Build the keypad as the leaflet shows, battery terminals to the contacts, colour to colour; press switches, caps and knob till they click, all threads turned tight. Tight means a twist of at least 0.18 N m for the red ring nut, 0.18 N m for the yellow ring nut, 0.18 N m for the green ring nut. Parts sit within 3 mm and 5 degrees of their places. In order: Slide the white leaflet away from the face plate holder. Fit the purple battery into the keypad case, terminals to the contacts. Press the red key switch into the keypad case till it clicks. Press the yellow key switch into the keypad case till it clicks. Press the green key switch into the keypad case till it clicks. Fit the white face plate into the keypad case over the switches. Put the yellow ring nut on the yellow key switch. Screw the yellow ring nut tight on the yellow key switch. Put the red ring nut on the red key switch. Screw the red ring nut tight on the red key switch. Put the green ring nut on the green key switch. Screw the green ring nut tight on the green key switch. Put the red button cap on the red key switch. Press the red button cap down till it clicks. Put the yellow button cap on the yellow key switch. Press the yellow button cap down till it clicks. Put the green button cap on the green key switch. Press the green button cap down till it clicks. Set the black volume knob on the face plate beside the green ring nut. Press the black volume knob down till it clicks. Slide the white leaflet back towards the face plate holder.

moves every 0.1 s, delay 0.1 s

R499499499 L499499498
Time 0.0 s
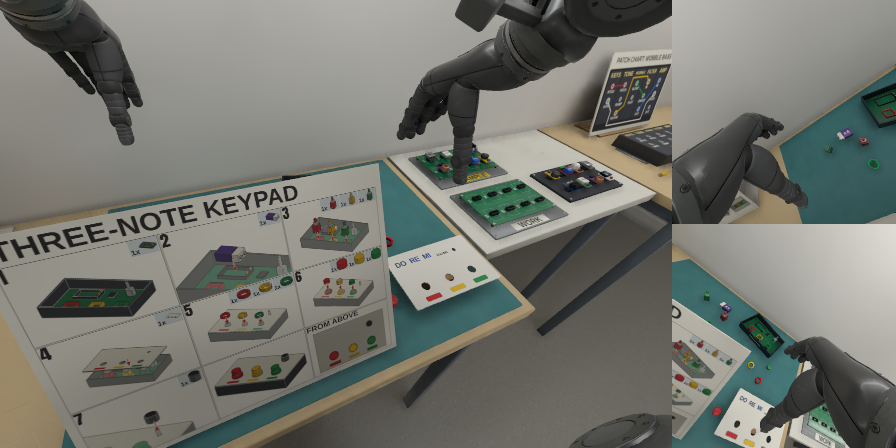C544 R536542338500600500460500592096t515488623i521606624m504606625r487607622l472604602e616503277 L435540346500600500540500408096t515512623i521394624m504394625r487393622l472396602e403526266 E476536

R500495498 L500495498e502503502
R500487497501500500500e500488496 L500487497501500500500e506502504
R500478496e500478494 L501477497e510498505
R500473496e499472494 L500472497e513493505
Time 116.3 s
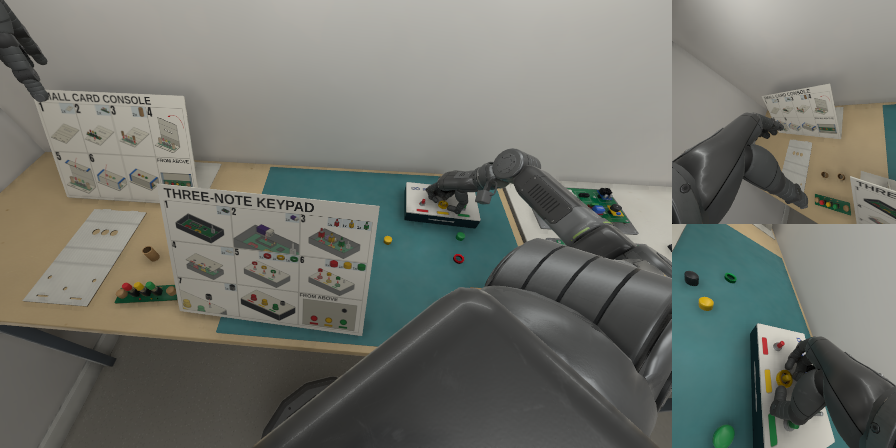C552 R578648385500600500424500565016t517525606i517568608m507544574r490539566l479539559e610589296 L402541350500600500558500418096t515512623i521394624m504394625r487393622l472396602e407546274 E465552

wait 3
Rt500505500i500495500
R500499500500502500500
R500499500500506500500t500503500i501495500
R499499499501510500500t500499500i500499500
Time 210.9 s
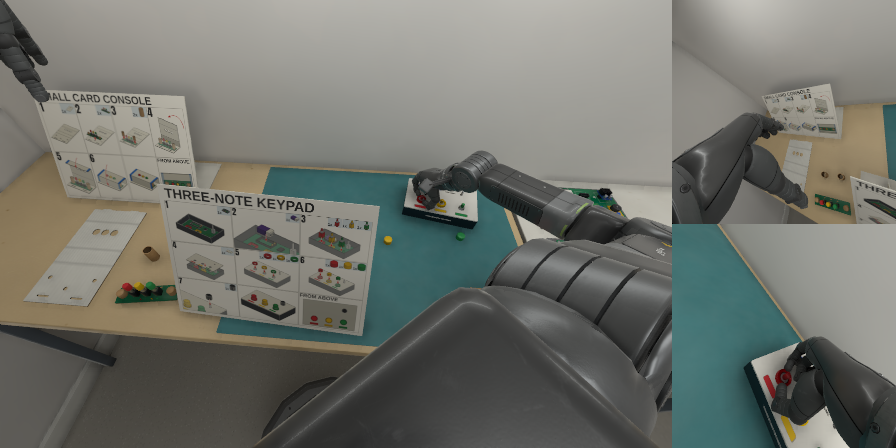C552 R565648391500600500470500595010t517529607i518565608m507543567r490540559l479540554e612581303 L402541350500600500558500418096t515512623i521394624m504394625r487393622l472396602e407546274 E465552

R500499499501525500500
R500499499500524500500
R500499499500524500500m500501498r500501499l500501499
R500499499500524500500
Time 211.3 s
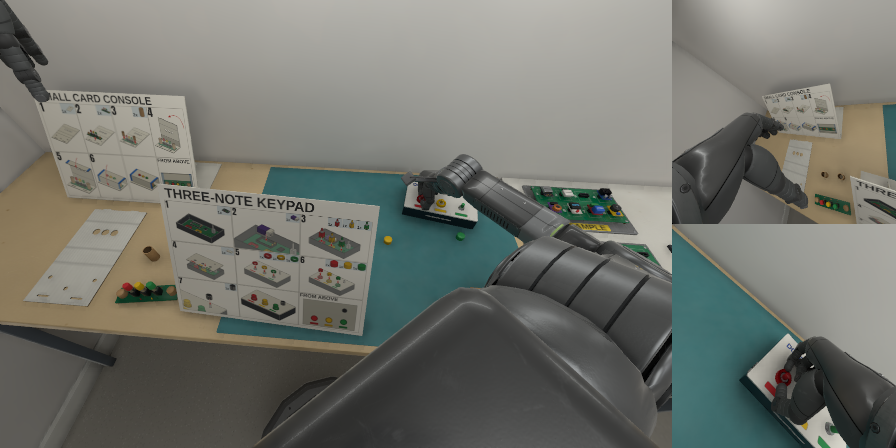C552 R565648391500600500505500600010t518529607i518565608m506543565r490541557l478541552e607592300 L402541350500600500558500418096t515512623i521394624m504394625r487393622l472396602e407546274 E465552

R500499499501524500500
R500499499501525500500m500501499r499501499l500500499
R500499499500525500500
R500499499500524500500
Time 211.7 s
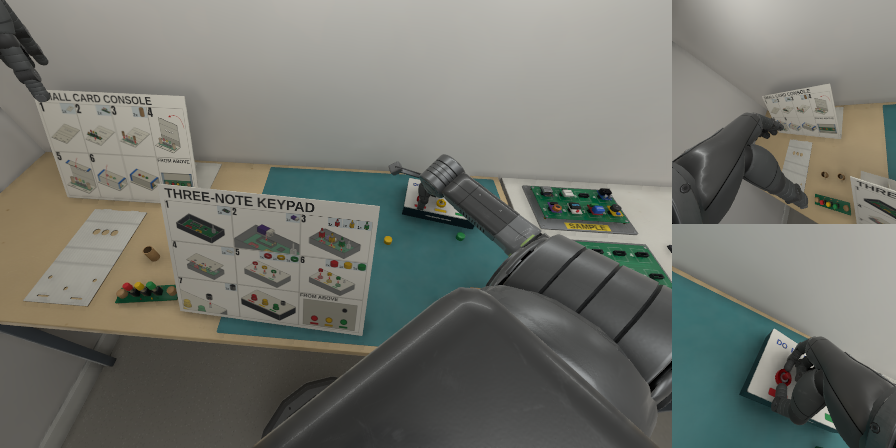C552 R565649390500600501540500592011t517529607i518565608m506545563r490542556l478542551e599601300 L402541351500600500558500418096t515512623i521394624m504394625r487393622l472396602e408546274 E465552

R500499499500524500500
R500499499500524500500e480511512
R501499499500525500500
R501499498500525499500
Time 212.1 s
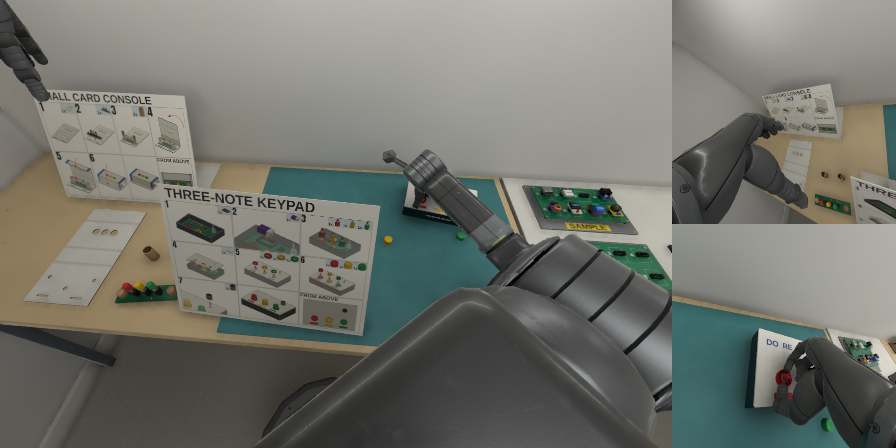C552 R565648390500600500569500572011t515529607i518564608m506545562r490543556l478542551e591606304 L402541351500600500558500418096t515512623i521394624m504394625r487393622l472396602e408546274 E465552

R501499498500524499500
R501499498500524500500
R501499498500524500500
R501499498500519500500t508525485r500501500
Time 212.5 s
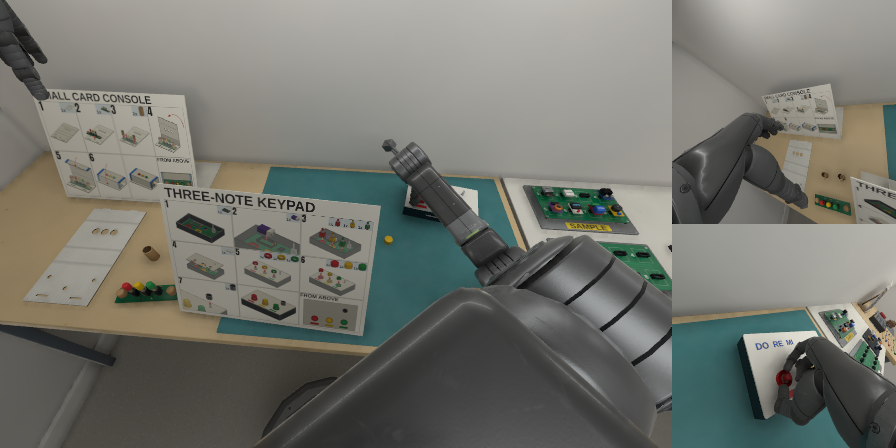C552 R565648390500600501588499548011t514529607i518564608m506545562r490543556l478542551e581610309 L402540350500600500558500418096t515512623i521394624m504394625r487393622l472396602e408546274 E465552

R501499497500512500500
R501499497500509500500
R500498498500500500500
hold
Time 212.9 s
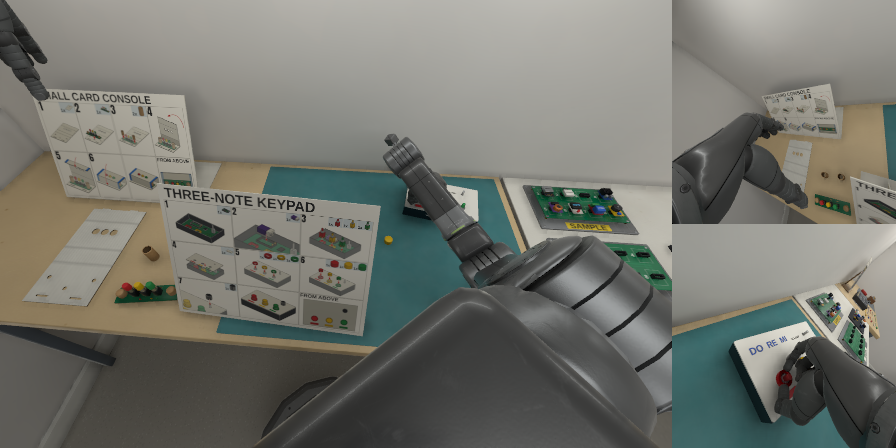C552 R564648390501600501596499528011t513529607i518564608m506545562r490543556l478542551e575611312 L402540350500600500558500418096t515512623i521394624m504394625r487393622l472396602e408546274 E465552

hold
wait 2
Rt508525486i504477485
R500498499500499500500t504513494i501488494
R500498499500497500500t500499500i500499500
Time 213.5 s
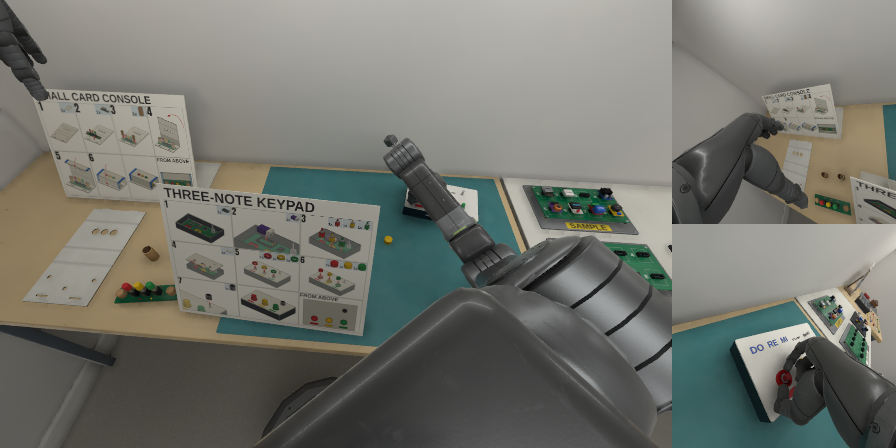C552 R564648390501600501595499532011t514529607i518564608m506545562r490543556l478542551e575611311 L402540350500600500558500418096t515512623i521394624m504394625r487393622l472396602e408546274 E465552

R500498499500497500500i500501500
R500498498500497500500t500498500i501502500
R500498499500497500500t500498500i500503500
R500498499500497500500t500496500i500503500
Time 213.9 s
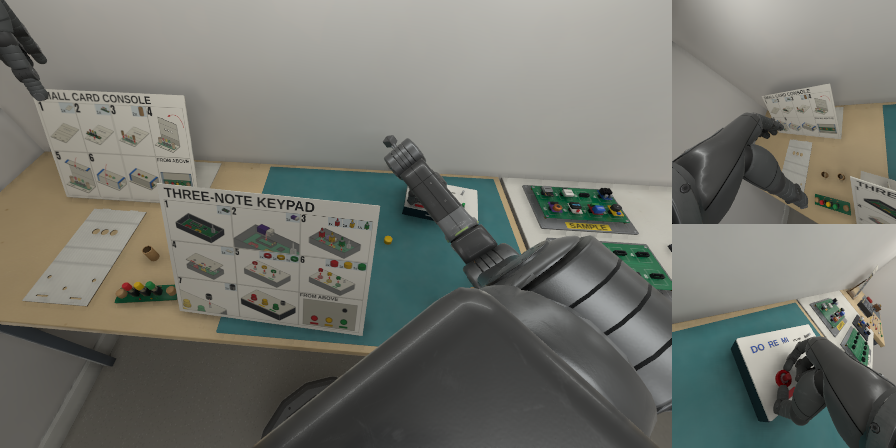C552 R564648390501600500593499536013t514528607i518566609m506545562r490543556l478542551e576611311 L402540350500600500558500418096t515512623i521394624m504394625r487393622l472396602e408546274 E465552

Rt499496500i499503500
Rt500498499i499502499m500499503r500498502l500499502
Rt502500499m500498507r500499504l500499503
Rm500498507r500498507l501498506
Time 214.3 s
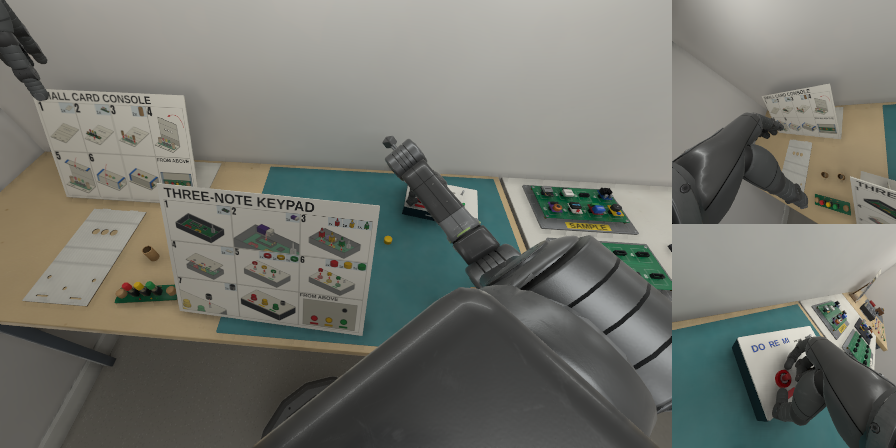C552 R564648390501600500592499538019t514524607i518569609m506545563r490543556l478541551e577611311 L402540350500600500558500418096t515512623i521394624m504394625r487393622l472396602e408546274 E465552

R500497499t502498500i499503500m500499507l501499504
R500488499t501497500m500500505r500500504
R499480498501499500500r500500502l500500502
R497479497500493500500m500501502r500500502
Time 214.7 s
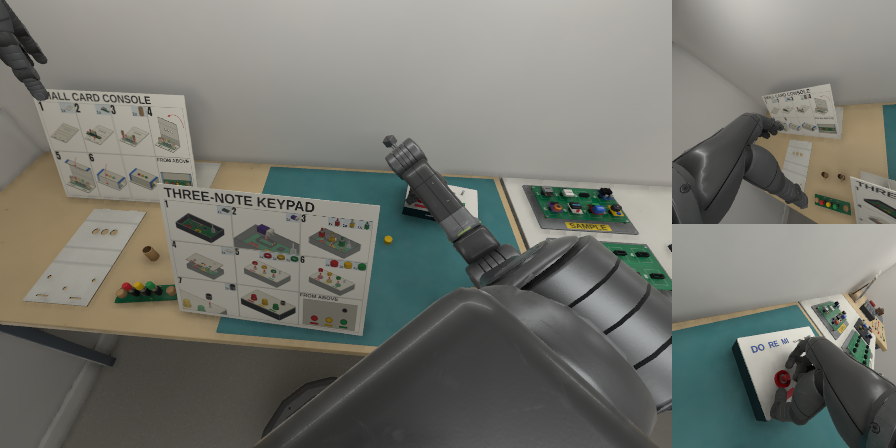C552 R564646390501600500592499538020t516522606i517572608m506543572r490541563l478540556e577611311 L402540350500600500558500418096t515512623i521394624m504394625r487393622l472396602e408546274 E465552

R494484497500487500500
R491490496500483500500r500500502l501500501
R489495495500482500500r500499501l501500501
R489497495500481500500e515495493
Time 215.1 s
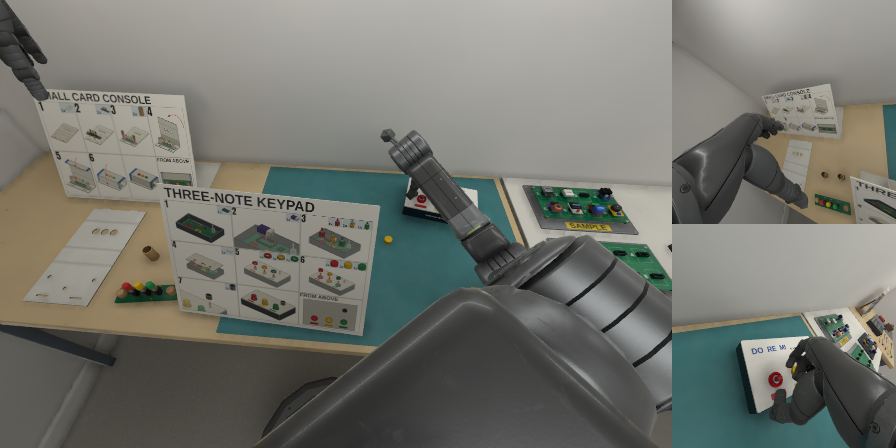C552 R562640390501600501585499552022t516521606i517572608m506544574r490541565l478540558e581609310 L402540350500600500558500418096t515512623i521394624m504394625r487393622l472396602e408546274 E465552

R489498496500481500500l500500501e516494493
R489499496500481500500
R488500495500481500500
R488499495500481500500
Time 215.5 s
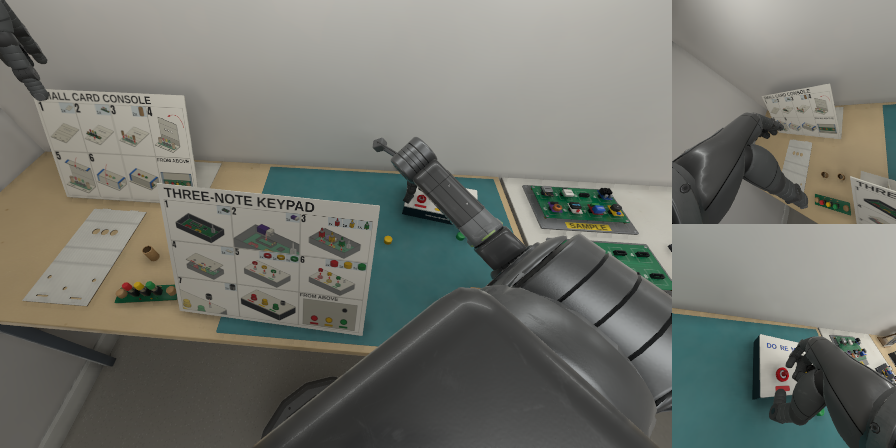C552 R557640388501600501568499574022t516521606i517572608m506544574r490540566l479540559e587607307 L402540350500600500558500418096t515512623i521394624m504394625r487393622l472396602e408546274 E465552

R488499495500482500500
R489499495500482500500
R489500495500481500500
R489500495500481500500
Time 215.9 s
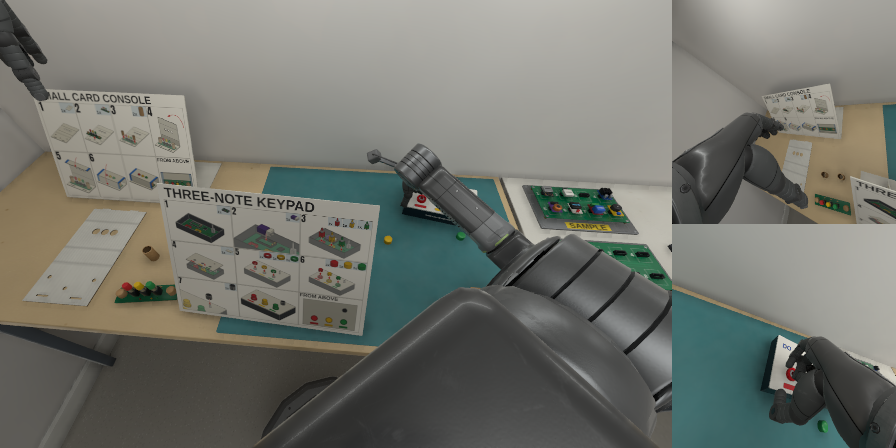C552 R553640387501600501545499589022t516521606i517572608m506544574r490540566l478540559e592605304 L402540350500600500558500418096t515512623i521394624m504394625r487393622l472396602e408546274 E465552

R489500496500481500500
R488500496500481500500e513489498
R488500495500481501500
R489500495500482501500
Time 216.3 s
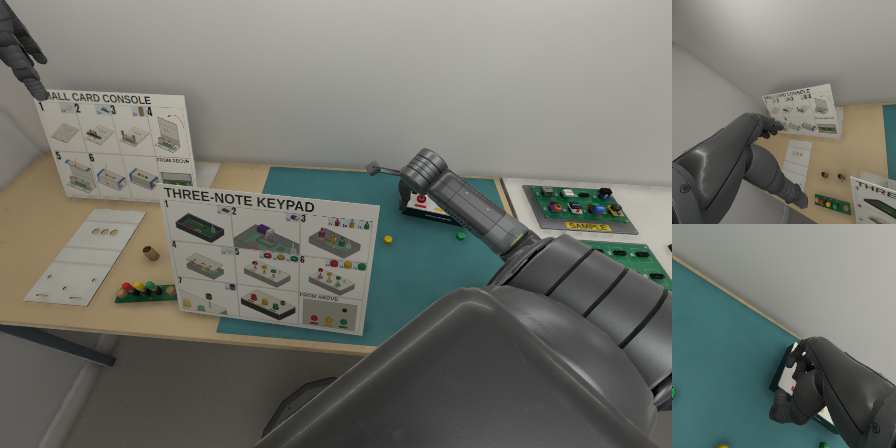C552 R548641385501600501519499598022t516521606i517572608m506544574r490540566l478540559e597602303 L402540350500600500558500418096t515512623i521394624m504394625r487393622l472396602e408546274 E465552

R489501495500482500500
R489500496500481500500
R488500495500481500500
R489500496500482500500
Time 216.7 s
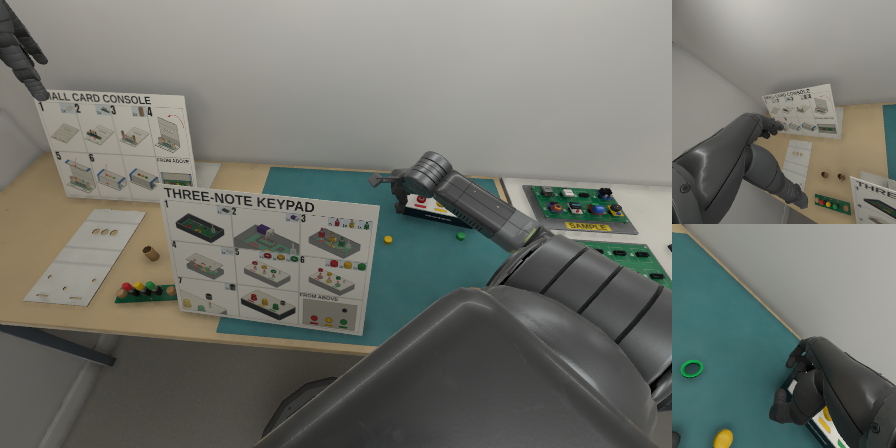C552 R543641384501600501491500600022t516521606i517572608m506544574r490540566l478540559e601597303 L402541350500600500558500418096t515512623i521394624m504394625r487393622l472396602e407546274 E465552

R489500495500482500500
R489500495500481500500
R488500495500481500500
R488500496500481500500
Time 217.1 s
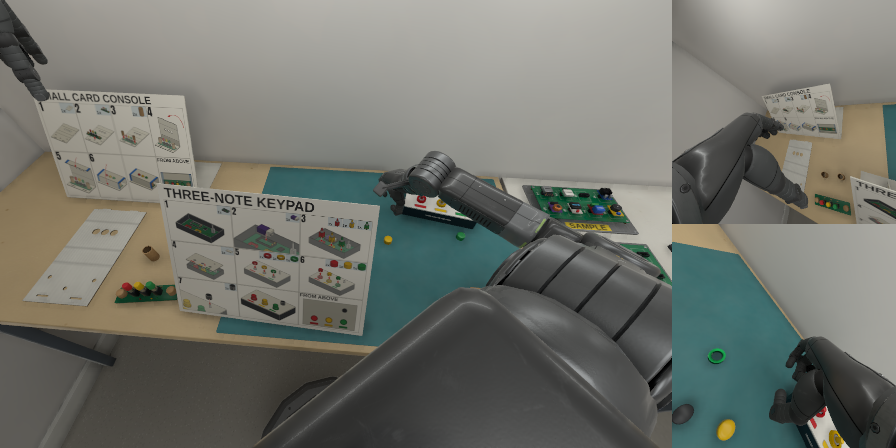C552 R538642382501600501465500594022t516521606i517572608m506544574r490540566l478540559e604592305 L402541350500600500558500418096t515512623i521394624m504394625r487393622l472396602e407546274 E465552

R489500496500481500500
R489500495500481501500
R488500495500482501500
R489500496500482500500
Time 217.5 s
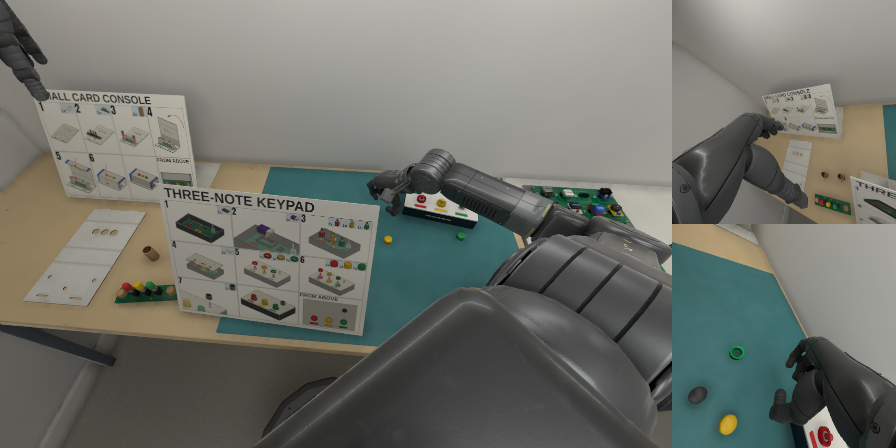C552 R534643381501600501440500580022t516521606i517572608m506544574r490540566l478540559e606587309 L402541350500600500558500418096t515512623i521394624m504394625r487393622l472396602e407546274 E465552

R489500496500481500500
R489500495500481500500
R488500495500481500500
R488500495500481500500
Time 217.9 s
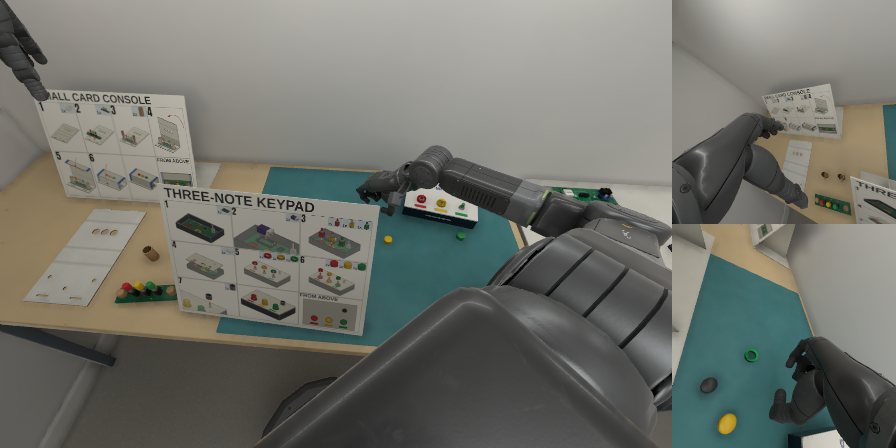C552 R529643379501600501421500561022t516521606i517572608m506544574r490540566l478540559e605583313 L402541350500600500558500418096t515512623i521394624m504394625r487393622l472396602e407546274 E465552

R489501495500481500500
R489501495500482500500
R489501495500481500500
R489502496500481500500
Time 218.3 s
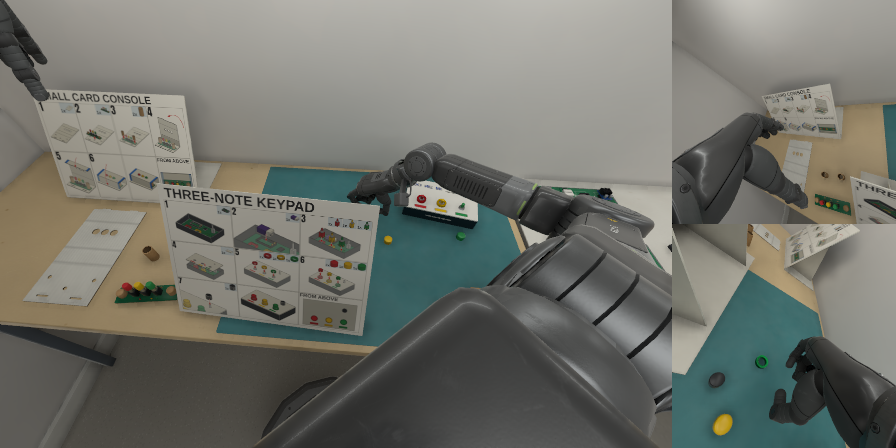C552 R524644378500600501407500537022t516521606i517572608m506544574r490540566l478540559e601584317 L402541350500600500558500418096t515512623i521394624m504394625r487393622l472396602e407546274 E465552

R489502496500481500500
R489502496500481500500
R489503495500481500500
R490504495500481500500
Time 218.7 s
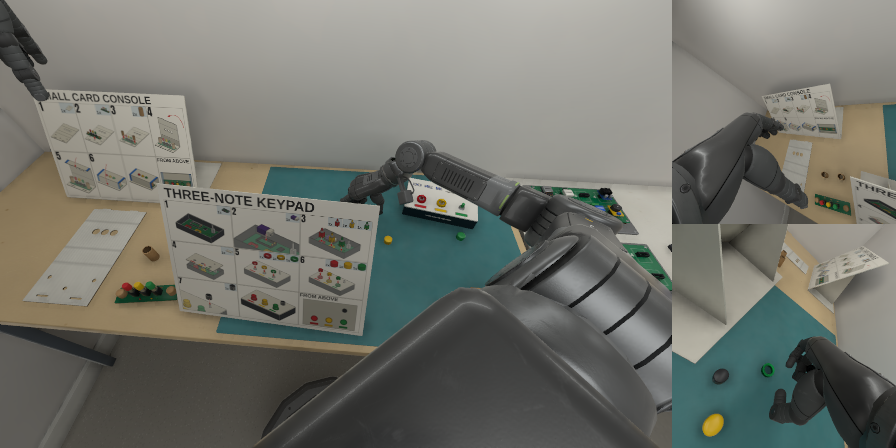C552 R519645376500600501401500510022t516521606i517572608m506544574r490540566l478540559e595588320 L402541350500600500558500418096t515512623i521394624m504394625r487393622l472396602e407546274 E465552

R490505496500481499500
R491506496500481499500
R493507497500482500500
R495506497500485500500
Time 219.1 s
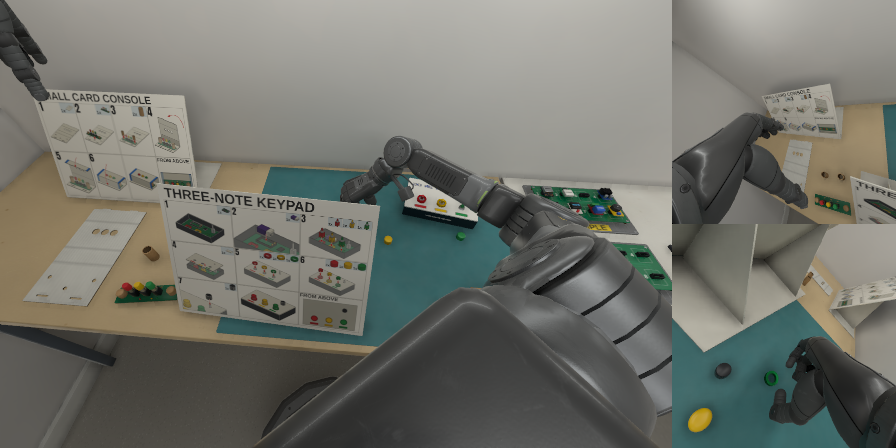C552 R515648375501600500402501482022t516521606i517572608m506544574r490540566l478540559e588592324 L402541350500600500558500418096t515512623i521394624m504394625r487393622l472396602e408546274 E465552

R497505498500488500500
R499503499501491500500
R499502498500494500500
hold
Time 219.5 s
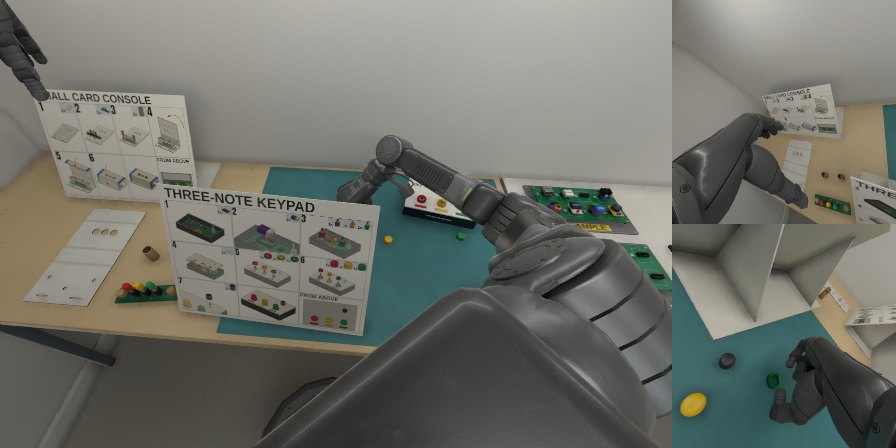C552 R514651375500600501407501464022t516521606i517572608m506544574r490540566l478540559e582594326 L402541350500600500558500418096t515512623i521394624m504394625r487393622l472396602e408546274 E465552

R500500499
hold
hold
R500504498
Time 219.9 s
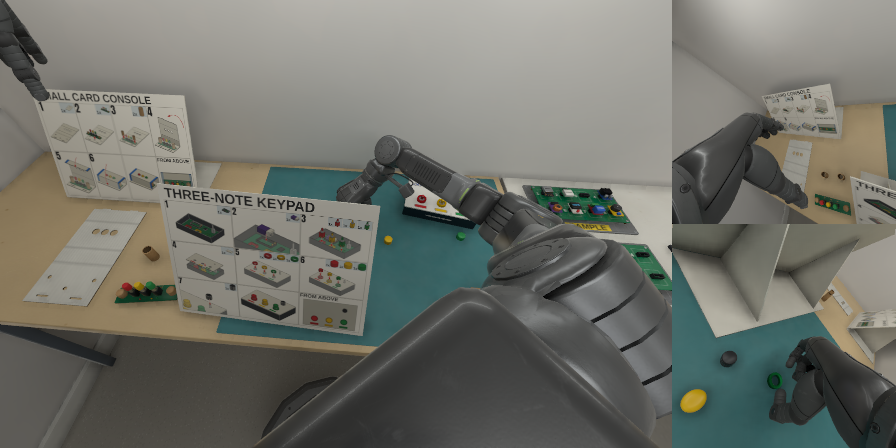C552 R514652375500600500408501462022t516521606i517572608m506544574r490540566l478540559e581594327 L402541350500600500558500418096t515512623i521394624m504394625r487393622l472396602e408546274 E465552

R499510498
R499514498
R500512498
R500509498
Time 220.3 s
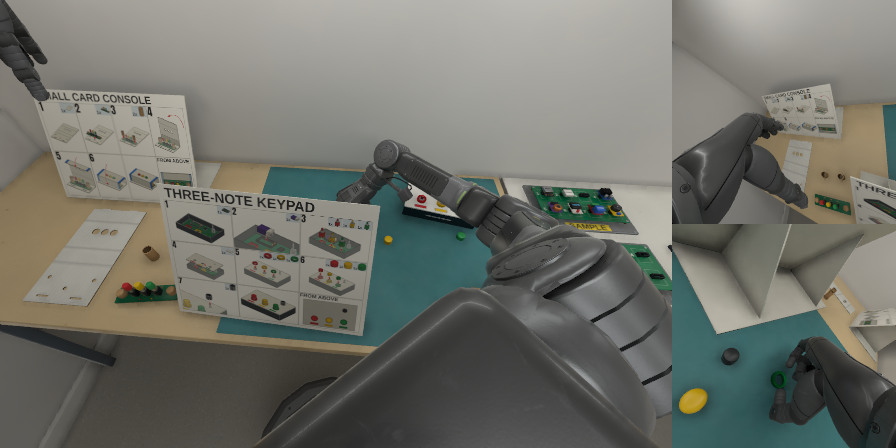C552 R514656374500600500408501462022t516521606i517572608m506544574r490540566l478540559e580596326 L402541350500600500558500418096t515512623i521394624m504394625r487393622l472396602e408546274 E465552

R500505499
hold
hold
hold
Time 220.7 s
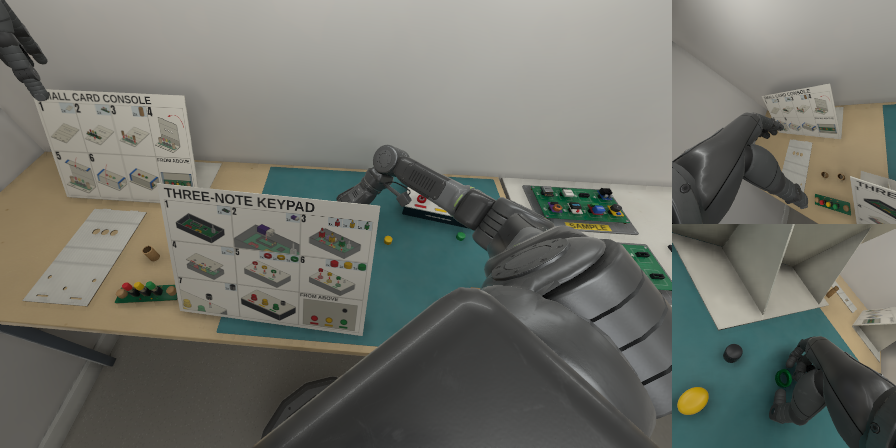C552 R514658374500600500408500462022t516521606i517572607m506544574r490540566l478540559e579597326 L402541350500600500558500418096t515512623i521394624m504394625r487393622l472396602e408546274 E465552

Rt500503500i500498500
Rt501505500i501495500
hold
Ri501495500
Rt500502500i500496501
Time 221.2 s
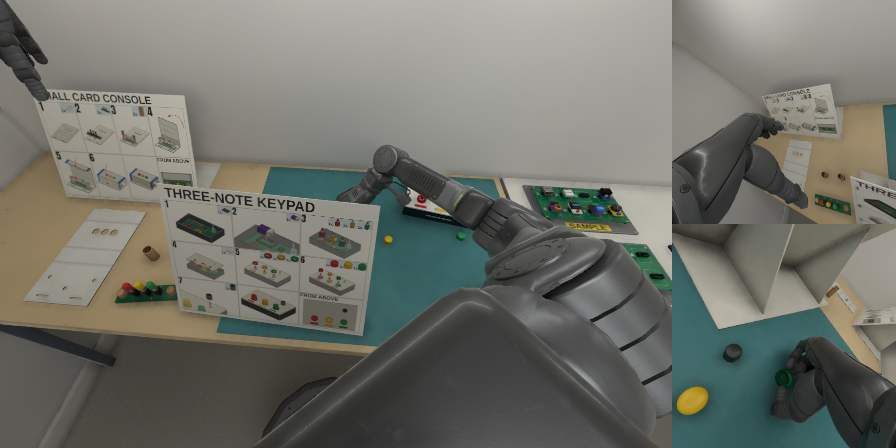C552 R514658374500600500407500462016t517526606i517568607m506544574r490540566l478540559e579597326 L402541350500600500558500418096t515512623i521394624m504394625r487393622l472396602e408546274 E465552

Ri500496501
Rt500502500i500496501
Rt500499500i500499500
Rt500501499i500498499m500500498r500500499l500500499
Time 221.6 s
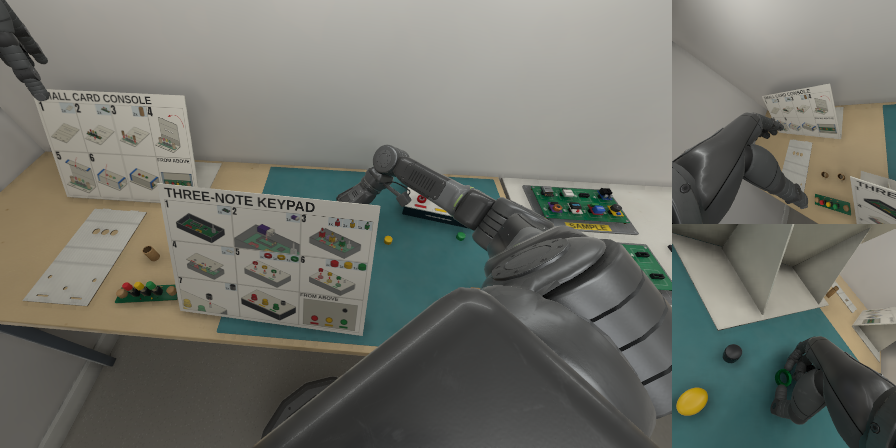C552 R514658374500600500407500462013t517527606i517566608m506544574r490540566l478540559e579597326 L402541350500600500558500418096t515512623i521394624m504394625r487393622l472396602e408546274 E465552

Rt500502498i500497498m500500497r500500497l501500497
Rt501504499i501496499m500500497
Rm500500497r500500497
Rm500500497r500500497l500500498
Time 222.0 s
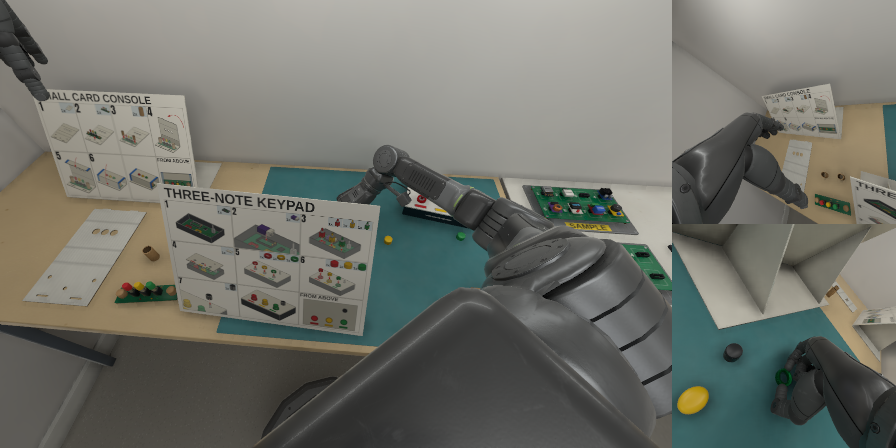C552 R514658374500600500407500462012t517528606i518565607m507544571r490540563l479540557e579597326 L402541350500600500558500418096t515512623i521394624m504394625r487393622l472396602e408546274 E465552

Rt500503499i500496499m500500497l500500498
Rm500500497r500500497l500500498
R500498498m500500497r500501498l500501498
R500495499
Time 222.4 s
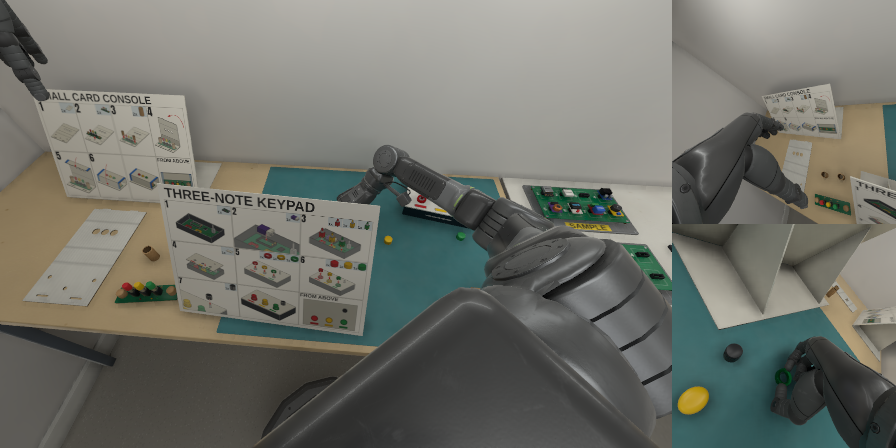C552 R514658374500600500407501462011t518528606i518565607m507544567r490540560l479540554e579597326 L402541350500600500558500418096t515512623i521394624m504394625r487393622l472396602e408546274 E465552

R500492499m500501498r500501499l500501498
R499489499t499501499i500497499m500501500r500502499l500500499
R500487498m500500501r500501500l500500501
R503483499500497500500t500501500m500499502r500500501
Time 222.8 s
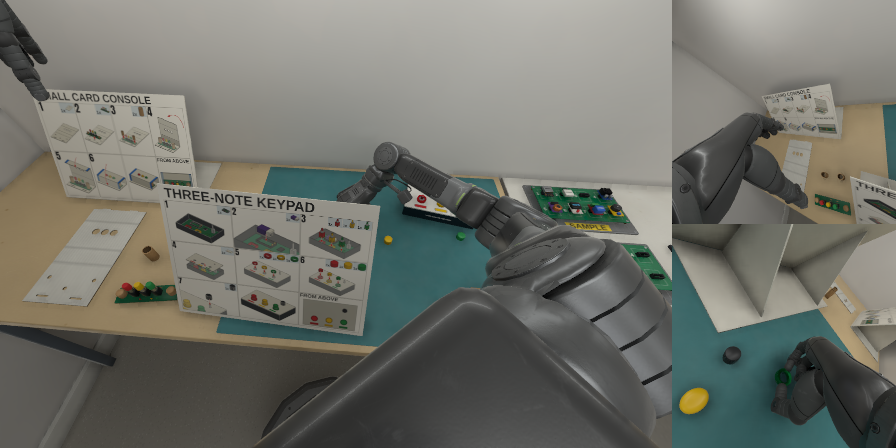C552 R514656374501600500408501462012t517529606i517565608m507545565r490542558l478541553e580596326 L402541350500600500558500418096t515512623i521394624m504394625r487393622l472396602e408546274 E465552

R509480500500494500500
R524478502500490500500
R541479504500486500500
R551483504500483500500
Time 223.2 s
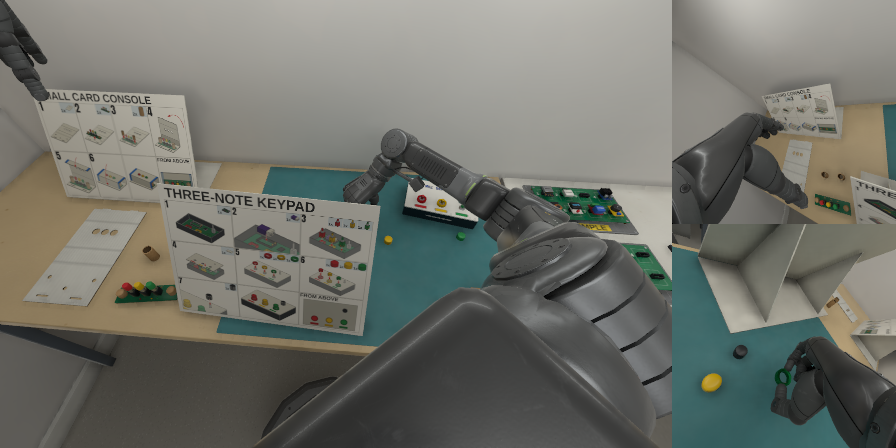C552 R519649375501600500411501455011t518528607i517565608m507544567r490541559l478541554e583592327 L402541350500600500558500418096t515512623i521394624m504394625r487393622l472396602e408546274 E465552

R553489504500482500500
R554491504500483500500i501496499m500500501r500500501
R553491505500483500500t500502499
R553491505500483499500m500500499r500501499
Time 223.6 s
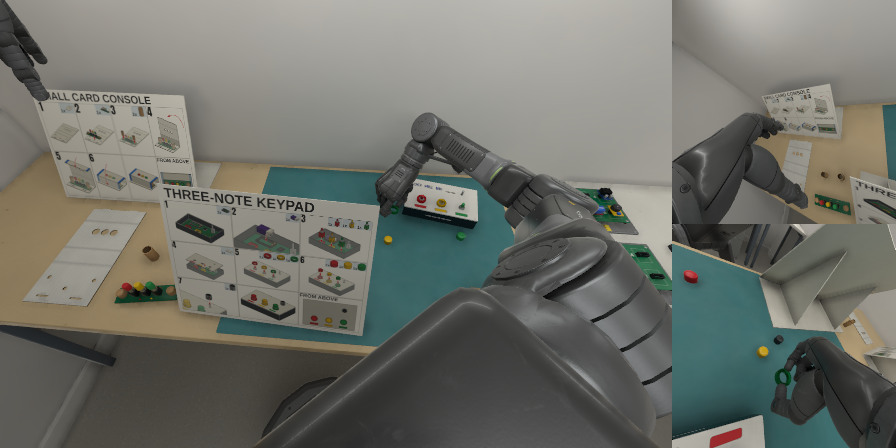C552 R544643377500600501427500432011t518528607i518565608m507544568r490541560l478541554e589585328 L402541350500600500558500418096t515512623i521394624m504394625r487393622l472396602e407546274 E465552

R553491504500483499500t500503498i501495498l501500499
R553491504500483499500m500501498r500501498
R553491504500483499500m500501498
R553492505500483499500l500500499
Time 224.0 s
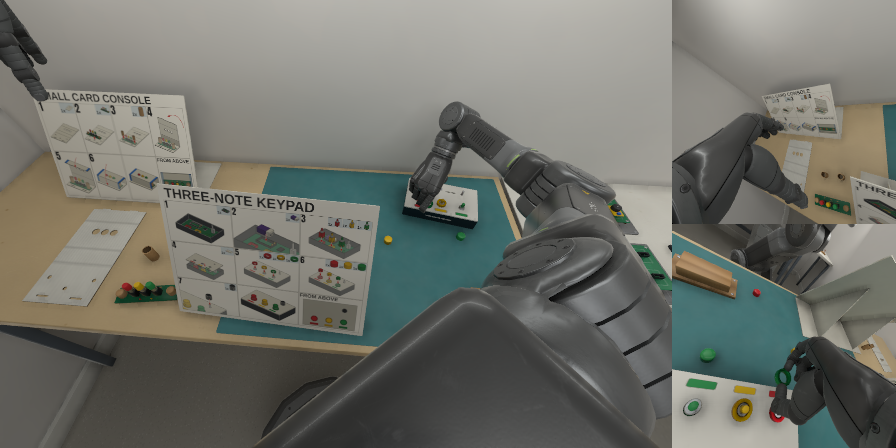C552 R566640380499600501446501416011t518528606i518565608m507544566r490542559l479541553e592579329 L402541350500600500558500418096t515512623i521394624m504394625r487393622l472396602e407546274 E465552

R551493504500483499500
R543499503500485499500
R533505502500488499500
R519510501500492499500
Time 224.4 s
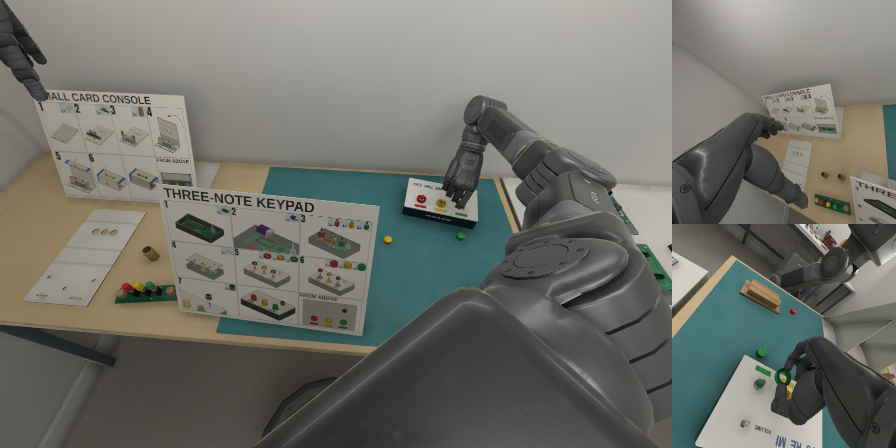C552 R586639382499600501466500406011t518529606i518565608m507545565r490542558l479541552e591575332 L402541350500600500558500418096t515512623i521394624m504394625r487393622l472396602e407546274 E465552

R508510500500494499500
R502506499
Rt499501500i500497499
Rm500499501r500500501l500500501
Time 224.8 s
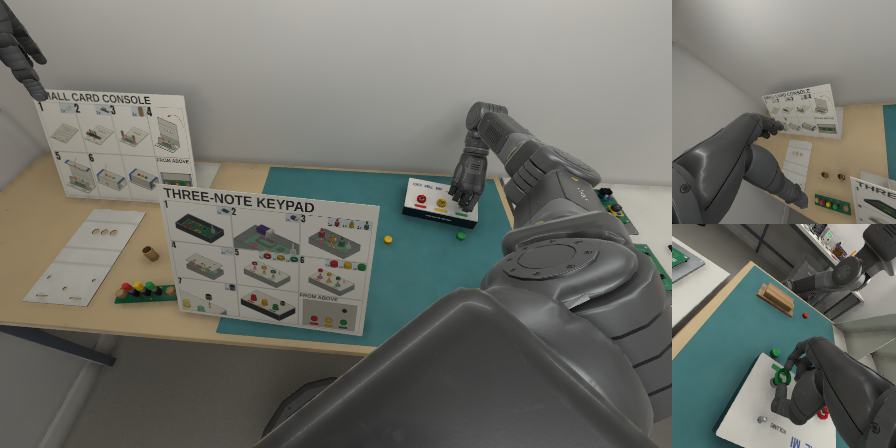C552 R590643382500600500473500404011t518529606i518565608m507545565r490542558l479541552e587576334 L402541350500600500558500418096t515512623i521394624m504394625r487393622l472396602e407546274 E465552

Rm500499502
Rt500501499r500499502l500500502
R500501500m500500502
R499503501
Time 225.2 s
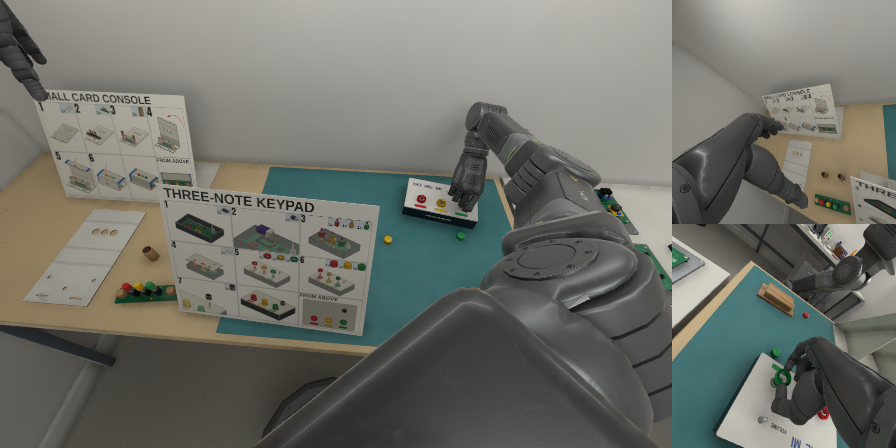C552 R590643382500600500473500404011t517528607i518565608m507544567r490542560l478541554e587576334 L402541350500600500558500418096t515512623i521394624m504394625r487393622l472396602e407546274 E465552

R498504500
R499504498
R500504498
R500504498
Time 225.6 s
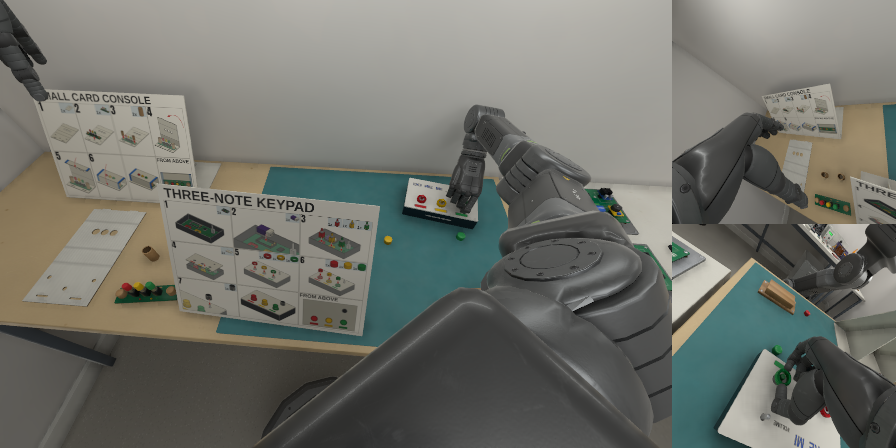C552 R590645383500600500473500404011t517528607i518565608m507544568r490541560l478541554e585577335 L402541350500600500558500418096t515512623i521394624m504394625r487393622l472396602e407546274 E465552

R499503498
R500504498
R500504498
R500504498
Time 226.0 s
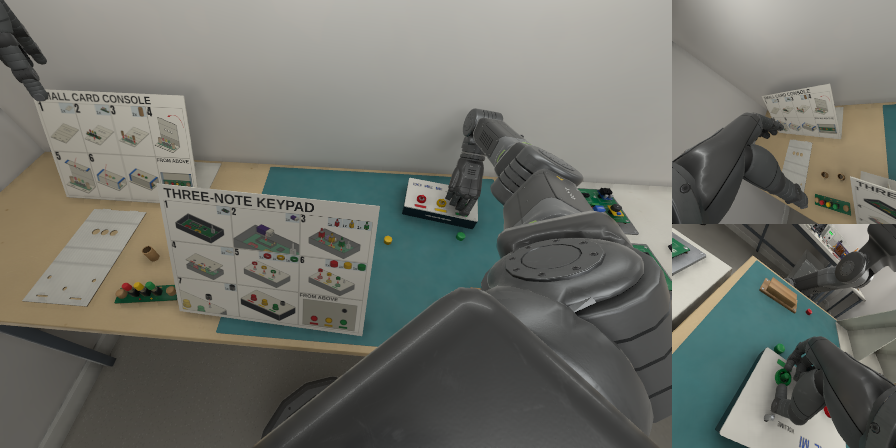C552 R590648383500600500473500404011t517528606i517565608m507544568r490541560l478541554e583577336 L402541350500600500558500418096t515512623i521394624m504394625r487393622l472396602e407546274 E465552

R500497498
hold
hold
hold
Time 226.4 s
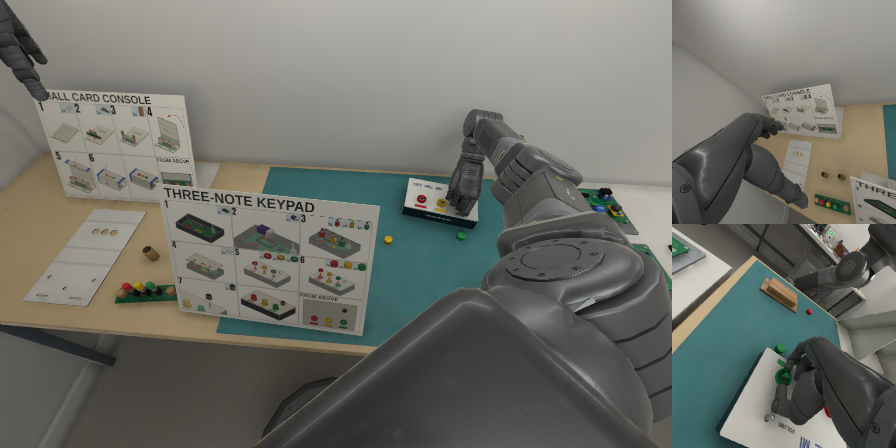C552 R590648383500600500473500404011t517528607i517565608m507544568r490541560l478541554e583577336 L402541350500600500558500418096t515512623i521394624m504394625r487393622l472396602e407546274 E465552

hold
hold
R500498498500508500500t500502499i501495498
R501498498500518500500m500500499r499500499l501500499
R501498498501532500500t500503499i501494497m500500498r499501498
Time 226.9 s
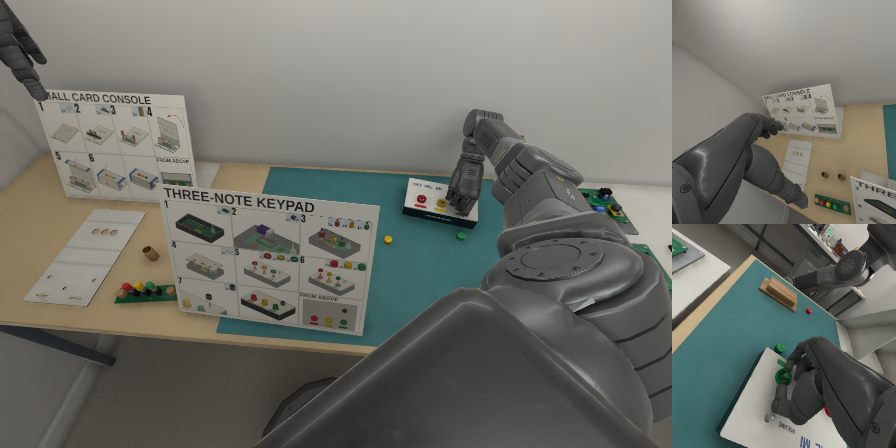C552 R590648383500600500469500405011t517528607i517565608m507544568r490541560l478541554e583577336 L402541350500600500558500418096t515512623i521394624m504394625r487393622l472396602e407546274 E465552

R501498498501543500500i501493497m500500497l500501498
R501498499501547501500t501504499i501493497r500501498
R501498499500545501500t501505498i501492496m500501498r500501498l500501498
R501498499500541500500t501506498m500501498r500501498e535495471
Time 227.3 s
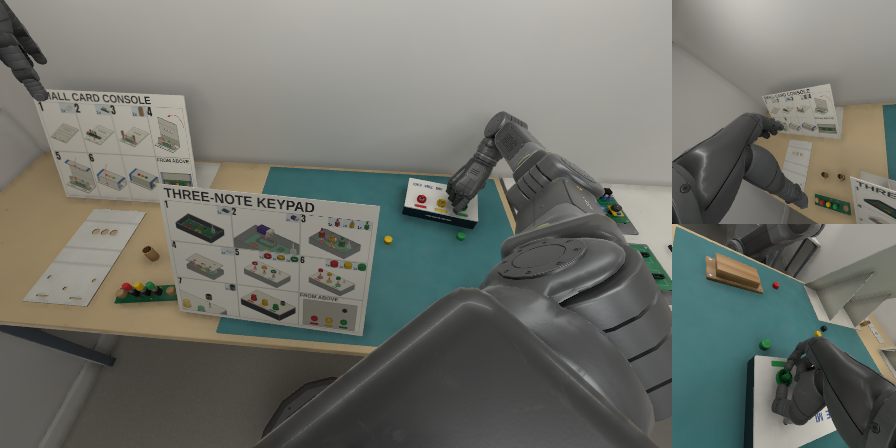C552 R591648383501600501423501436011t517529606i518565608m507544565r490542558l478542553e591578331 L402541350500600500558500418096t515512623i521394624m504394625r487393622l472396602e407546274 E465552

R501498499501537500500
R500498498501534501500
R500498499501534501500
R499498499500534501500r500500499e523494471
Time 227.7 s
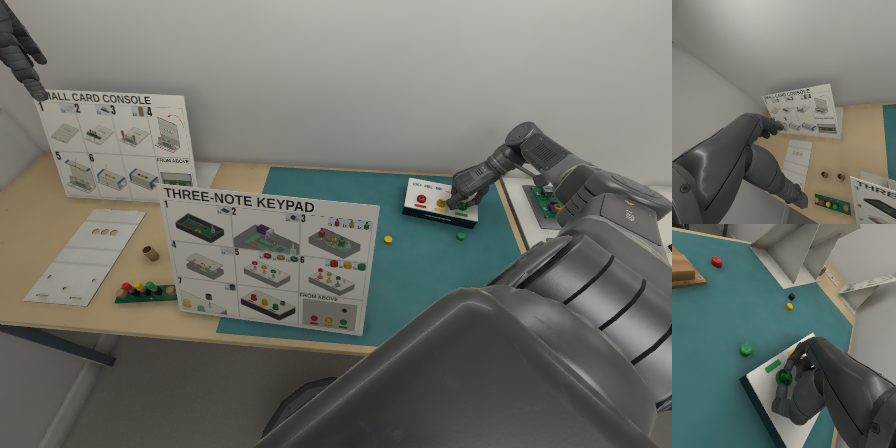C552 R591648383501600501401501485011t517529606i518565608m507545563r490543556l478542551e604576319 L402541350500600500558500418096t515512623i521394624m504394625r487393622l472396602e407546274 E465552

R499498498500533501500e518506467
R500498498501536501500e516513462
R500499498501543500500
R501498498501547500500
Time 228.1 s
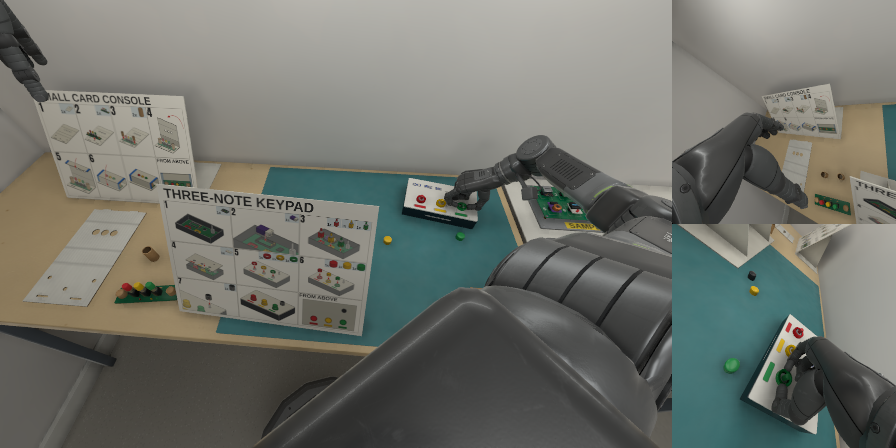C552 R591648384500600500404500527011t517529607i518564608m507545563r490543556l478542551e613576305 L402541350500600500558500418096t515512623i521394624m504394625r487393622l472396602e407546274 E465552

R501498498500544500500
R500499498500537500500e510490482
R499499498501531501500e505499485
R499498499501526501500e500512485
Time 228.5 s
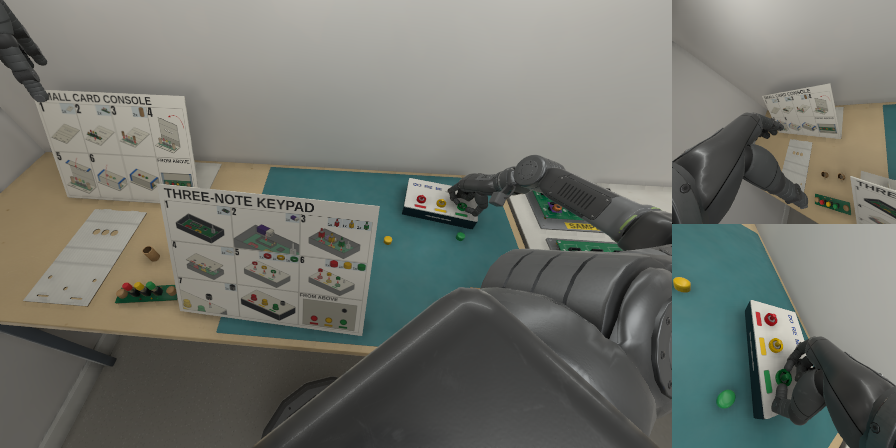C552 R591648383501600500439501579011t517529607i518564608m507545563r490543556l478542551e619573293 L402541350500600500558500418096t515512623i521394624m504394625r487393622l472396602e407546274 E465552

R499498499500523501500e497516488
R499499498500525500500
R499499498500529500500
R500499498500536500500
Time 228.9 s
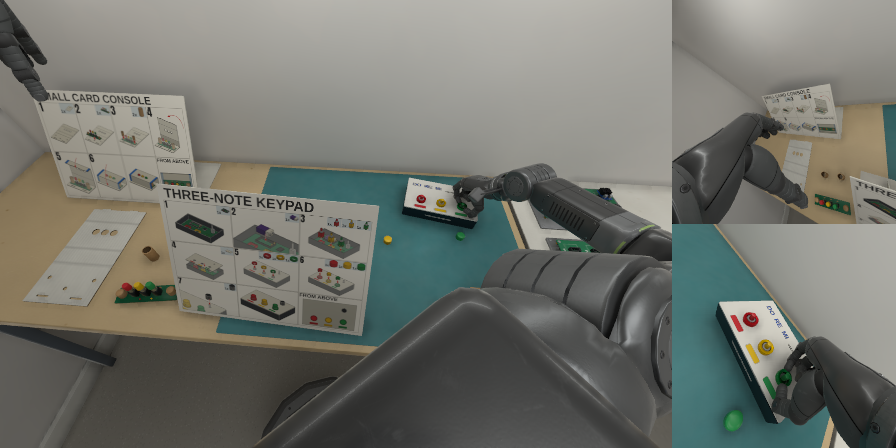C552 R591648383500600501472499596011t517529607i518564608m507545563r490543556l478542551e618578287 L402541350500600500558500418096t515512623i521394624m504394625r487393622l472396602e407546274 E465552

R500499498500544500500
R500499498500550500500
R500498499500552500500
R500498499500552500500
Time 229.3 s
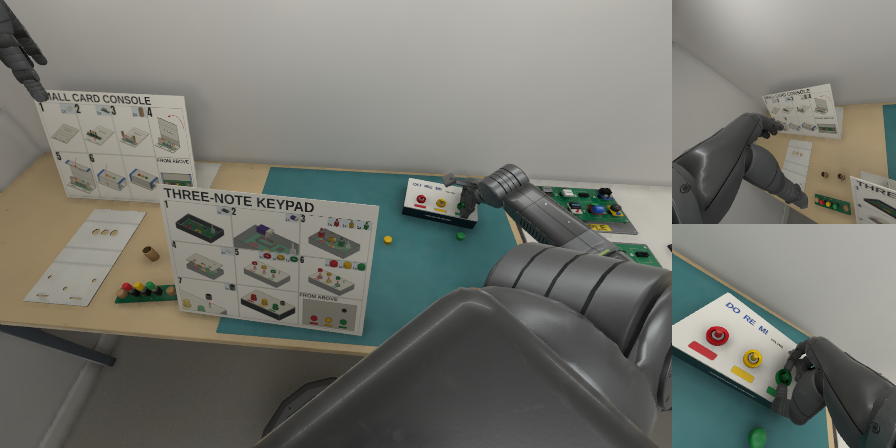C552 R591648383500600500536500593011t517529607i518564608m507545563r490543556l478542551e611593285 L402541350500600500558500418096t515512623i521394624m504394625r487393622l472396602e407546274 E465552

R499499499500552500500e466526530
R499499499500548500500e470516533
R499498499500541500500
R499498499500528500500t502507497
